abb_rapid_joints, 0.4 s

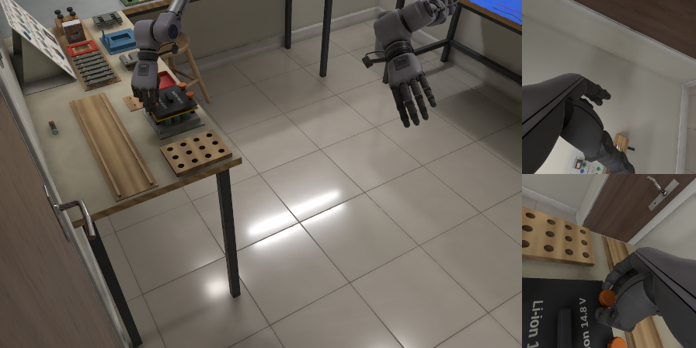R joints -19 32 90 45 -35 -22, 348 -447 899, 0 -2 -100, 97 23 -1, 27, tips 15 26 124, 22 68 125, 5 68 126, -11 40 65, -27 38 59. L joints -10 20 122 159 57 -169, 480 332 1119, 34 53 -78, -92 2 -39, 96, tips 15 12 123, 26 -105 124, 5 -106 125, -16 -106 122, -40 -102 103. Torso joints 699. Base. Camera 1427 305 1778, -68 -25 -69, -32 95 -2
T_ROB_R: MoveAbsJ [-19.1,31.9,89.5,44.9,-35.1,-22.2], vmax, fine, tool0;
T_ROB_R: g_MoveTo 27.1;
T_ROB_R: Set_thumb [15.0,25.5,124.1];
T_ROB_R: Set_index [22.3,67.7,125.4];
T_ROB_R: Set_middle [5.0,67.6,125.7];
T_ROB_R: Set_ring [-11.3,40.2,65.5];
T_ROB_R: Set_little [-27.1,37.9,59.3];
T_ROB_L: MoveAbsJ [-9.9,19.8,122.1,158.7,56.5,-169.3], vmax, fine, tool0;
T_ROB_L: g_MoveTo 96.0;
T_ROB_L: Set_thumb [15.0,12.0,123.1];
T_ROB_L: Set_index [25.9,-105.4,124.4];
T_ROB_L: Set_middle [5.0,-106.2,125.3];
T_ROB_L: Set_ring [-16.1,-106.3,121.7];
T_ROB_L: Set_little [-39.7,-102.0,103.2];
Set_torso [698.9];
Set_base [0.0,0.0,0.0];

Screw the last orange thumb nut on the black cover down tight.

T_ROB_R: MoveAbsJ [-4.8,37.1,74.5,77.6,-63.7,-83.5], vmax, fine, tool0;
T_ROB_R: Set_thumb [15.0,25.8,124.2];
T_ROB_R: Set_index [22.1,67.3,125.4];
T_ROB_R: Set_middle [5.0,66.7,125.6];
T_ROB_R: Set_ring [-11.5,40.2,65.2];
T_ROB_R: Set_little [-27.1,37.9,59.5];
Set_base [0.1,-0.1,0.0];
